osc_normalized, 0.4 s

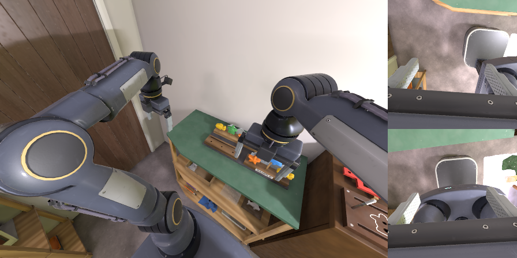R 308 27 349, 0 0 -100, 0 -100 0, 110. L 270 412 334, 0 0 -100, 0 -100 0, 110. Base. Camera 37 51 687, 57 44 -70, 61 -79 0

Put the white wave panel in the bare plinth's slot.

[0.000, 0.009, 0.000, 0.000, 0.000, 0.000, -1.00, 0.000, 0.009, -0.003, 0.000, 0.000, 0.000, -1.00, 0.114, 0.699, 0.304]
